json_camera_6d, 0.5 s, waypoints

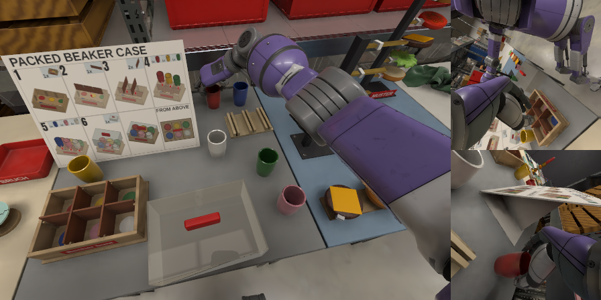R -47 -211 675, -12 11 99, -97 19 -14, 49, tips 15 12 125, 24 75 126, 6 76 125, -10 40 66. L -396 132 202, -9 24 97, -99 7 -11, 13, tips 15 -33 124, 23 -60 125, 6 -61 125, -10 -40 66. Base. Head -10 54. Camera 499, 0 -59 -81
{"right": {"position": [-0.047, -0.211, 0.675], "rotation": [0.203, 0.975, -0.085, -0.972, 0.190, -0.136], "gripper": 0.049, "thumb": [0.015, 0.012, 0.125], "index": [0.024, 0.075, 0.126], "middle": [0.006, 0.076, 0.125], "ring": [-0.010, 0.040, 0.066]}, "left": {"position": [-0.396, 0.132, 0.202], "rotation": [0.092, 0.967, -0.236, -0.992, 0.068, -0.106], "gripper": 0.013, "thumb": [0.015, -0.033, 0.124], "index": [0.023, -0.060, 0.125], "middle": [0.006, -0.061, 0.125], "ring": [-0.010, -0.040, 0.066]}, "base": [0.000, 0.000, 0.000], "head": [-0.176, 0.943]}

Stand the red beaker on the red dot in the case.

{"right": {"position": [-0.047, -0.217, 0.666], "rotation": [0.203, 0.975, -0.085, -0.972, 0.190, -0.136], "gripper": 0.031, "thumb": [0.016, 0.027, 0.122], "index": [0.023, 0.069, 0.124], "middle": [0.006, 0.069, 0.123], "ring": [-0.010, 0.040, 0.061]}, "left": {"position": [-0.396, 0.132, 0.202], "rotation": [0.092, 0.968, -0.236, -0.992, 0.068, -0.106], "gripper": 0.013, "thumb": [0.015, -0.033, 0.124], "index": [0.023, -0.060, 0.125], "middle": [0.006, -0.061, 0.125], "ring": [-0.010, -0.041, 0.065]}, "base": [0.000, 0.000, 0.000], "head": [-0.176, 0.943]}
